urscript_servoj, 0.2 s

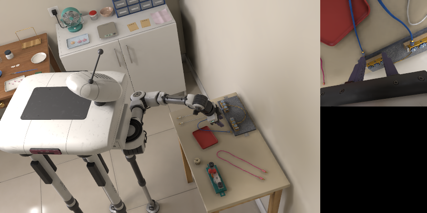R joints -103 75 84 123 -65 -81 -24, 639 298 65, 43 14 -89, -13 99 9, 40. Torso joints 596. Base. Camera 700 -922 1623, -20 64 -75, 98 12 -16
servoj([-1.7893, 1.3080, 1.4618, 2.1515, -1.1316, -1.4195, -0.4239])
rq_move(163)
set_torso([0.596])
set_base([0.000, 0.000, 0.0000])

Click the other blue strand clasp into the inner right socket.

servoj([-1.7806, 1.2508, 1.4864, 2.1351, -1.1561, -1.3608, -0.3381])
set_base([0.000, 0.000, 0.0001])
